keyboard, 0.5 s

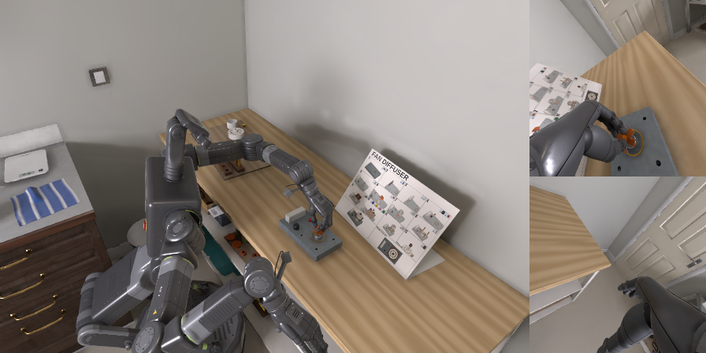R 80 850 478, 0 100 0, 87 0 -49, 96, tips 15 -12 123, 21 106 124, 4 106 125, -13 107 122, -28 104 102. L 193 941 969, 0 100 0, -77 0 64, 5, tips 15 -35 124, 24 -54 125, 6 -57 125, -10 -43 56, -22 -42 51. Base. Camera 1033, -1 59 81, 100 1 0

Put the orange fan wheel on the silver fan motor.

L> f15 x5
